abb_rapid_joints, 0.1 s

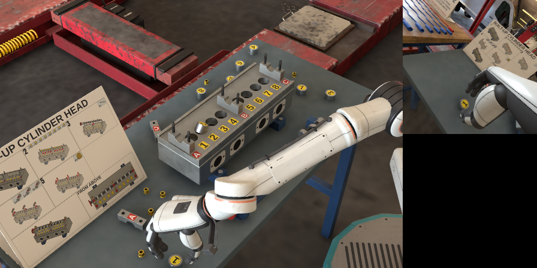R joints -31 52 54 -51 61 47, 804 345 59, 1 -1 -100, 96 -29 1, 51, tips 21 30 177, 34 102 178, 9 102 178, -14 57 94, -30 56 85. Torso joints 416. Base. Camera 691 1104 1178, 5 -73 -68, -100 -7 0
MoveAbsJ [-30.9,51.6,54.3,-51.2,61.1,47.5], vmax, fine, tool0;
g_MoveTo 50.6;
Set_thumb [21.4,30.4,176.6];
Set_index [33.7,102.4,177.6];
Set_middle [8.8,102.3,178.0];
Set_ring [-13.9,57.4,94.1];
Set_little [-30.1,55.6,84.7];
Set_torso [415.9];
Set_base [0.0,0.0,0.0];

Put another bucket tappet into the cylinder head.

MoveAbsJ [-30.7,52.5,54.7,-51.3,59.8,48.6], vmax, fine, tool0;
g_MoveTo 41.6;
Set_thumb [21.3,34.7,176.6];
Set_index [33.7,98.6,177.6];
Set_middle [8.8,98.1,178.1];
Set_little [-30.5,55.6,84.1];
